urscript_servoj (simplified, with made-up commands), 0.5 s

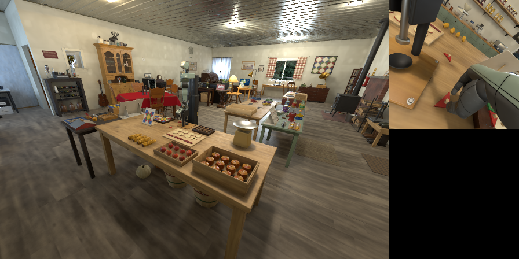R joints -39 -4 132 -28 -100 37, 440 190 53, 1 0 -100, 99 -17 1, 10, tips 19 35 149, 21 77 150, 8 52 89, -14 49 79. Torso joints 598. Base. Camera 2026 1592 756, -76 -53 -38, -58 81 3
servoj([-0.6867, -0.0720, 2.2987, -0.4833, -1.7404, 0.6509])
rq_move(232)
set_thumb([0.019, 0.035, 0.149])
set_index([0.021, 0.077, 0.150])
set_middle([0.008, 0.052, 0.089])
set_ring([-0.014, 0.049, 0.079])
set_torso([0.598])
set_base([0.000, 0.000, 0.0000])

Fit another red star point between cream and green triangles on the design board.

servoj([-0.6835, -0.1020, 2.2424, -0.4763, -1.6639, 0.6887])
rq_move(233)
set_middle([0.007, 0.053, 0.089])
set_ring([-0.014, 0.048, 0.079])
set_base([0.000, 0.000, 0.0001])
